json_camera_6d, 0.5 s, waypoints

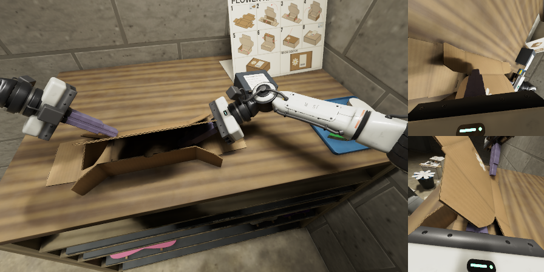R -62 22 539, -85 47 24, -24 -75 61, 0. L -255 -11 513, 61 35 71, 55 -83 -7, 0. Base. Head -3 50. Camera 1264, 0 -65 -76
{"right": {"position": [-0.062, 0.022, 0.539], "rotation": [-0.468, -0.464, -0.752, -0.240, -0.752, 0.613], "gripper": 0.000}, "left": {"position": [-0.255, -0.011, 0.513], "rotation": [-0.568, -0.438, 0.697, 0.554, -0.830, -0.070], "gripper": 0.000}, "base": [0.000, 0.000, 0.000], "head": [-0.053, 0.873]}

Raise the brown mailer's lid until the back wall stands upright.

{"right": {"position": [-0.058, 0.041, 0.558], "rotation": [-0.516, -0.449, -0.729, -0.245, -0.739, 0.628], "gripper": 0.000}, "left": {"position": [-0.249, 0.026, 0.530], "rotation": [-0.558, -0.429, 0.710, 0.573, -0.818, -0.043], "gripper": 0.000}, "base": [0.000, 0.000, 0.000], "head": [-0.051, 0.872]}
